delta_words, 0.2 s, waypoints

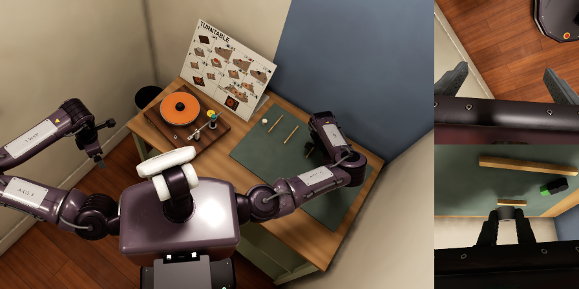R 599 1234 567, 62 74 -25, 39 -1 92, 24. L -378 1104 538, 0 100 0, 43 0 -90, 110. Base. Camera 1293, 5 88 47, 100 -6 0

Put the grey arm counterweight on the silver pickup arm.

R left 71 up 3 away 24 tipaway 4 ccw 8 tipleft 14 close 12 L away 1 tipaway 0 B500500500
